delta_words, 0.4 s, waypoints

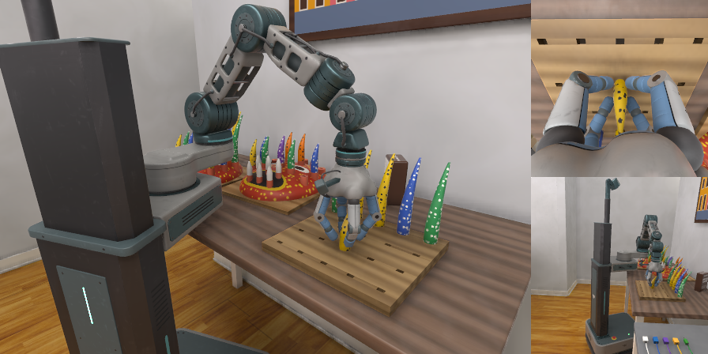R 165 342 621, 0 100 0, 2 0 100, 34, tips 0 -27 158, 27 0 157, 0 27 157, -26 0 157. Base. Camera 1203, -1 32 95, 100 3 0

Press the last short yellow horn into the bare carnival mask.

R down 2 away 1 tipaway 0 close 6t500505500i496500500m500495500r504500500 B500500500
